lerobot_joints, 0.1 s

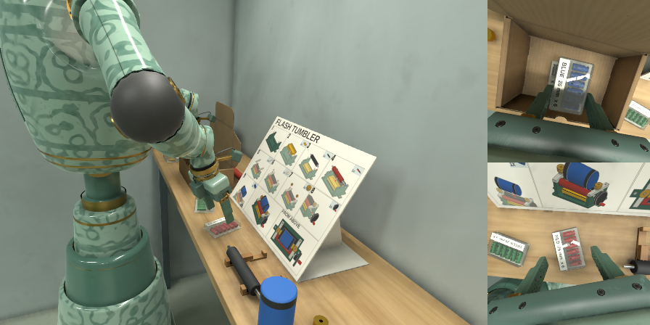R joints 15 66 -66 128 37 -69 76, 275 -262 58, 32 10 -94, 27 -96 -1, 76. L joints 3 7 -39 116 45 -130 86, 312 78 81, 19 0 -98, 0 -100 0, 55. Torso joints 437. Base. Camera 33 -930 442, 39 86 -33, 92 -40 5
{"right_j1.pos": 14.8, "right_j2.pos": 65.9, "right_j3.pos": -66.1, "right_j4.pos": 128.3, "right_j5.pos": 36.9, "right_j6.pos": -68.6, "right_j7.pos": 76.1, "right_grip.pos": 69, "left_j1.pos": 2.9, "left_j2.pos": 6.6, "left_j3.pos": -38.9, "left_j4.pos": 116.3, "left_j5.pos": 44.7, "left_j6.pos": -129.6, "left_j7.pos": 85.9, "left_grip.pos": 50, "t1.pos": 436.9, "forward.pos": 0.0, "left.pos": 0.0, "turn_left.pos": 0.0}

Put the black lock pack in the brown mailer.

{"right_j1.pos": 14.9, "right_j2.pos": 62.9, "right_j3.pos": -67.4, "right_j4.pos": 123.1, "right_j5.pos": 34.5, "right_j6.pos": -65.8, "right_j7.pos": 75.2, "right_grip.pos": 67, "left_j1.pos": 4.4, "left_j2.pos": 10.1, "left_j3.pos": -41.2, "left_j4.pos": 111.1, "left_j5.pos": 41.7, "left_j6.pos": -118.9, "left_j7.pos": 82.7, "left_grip.pos": 48, "t1.pos": 437.4, "forward.pos": 0.1, "left.pos": 0.1, "turn_left.pos": 0.0}
